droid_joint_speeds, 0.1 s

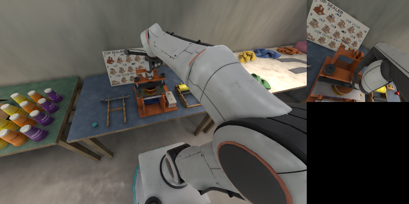R joints -4 -15 113 -30 53 14, 561 12 263, 4 1 -100, 96 -27 4, 8, tips 21 45 177, 22 85 178, 10 64 89, -14 61 79, -31 60 72. Torso joints 336. Base. Head -15 50. Camera 15 137 658, 62 -17 -77, -26 -97 0

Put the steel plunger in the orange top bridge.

[0.00, 0.00, 0.00, 0.00, 0.00, 0.00, 0.95, -0.005, -0.040, 0.010, -0.005, 0.037, 0.010, 0.000, 0.000, 0.000, 0.000, 0.000, 0.000, 0.000, 0.000, 0.000, 0.000, 0.000, 0.000, 0.00, 0.00, 0.00]
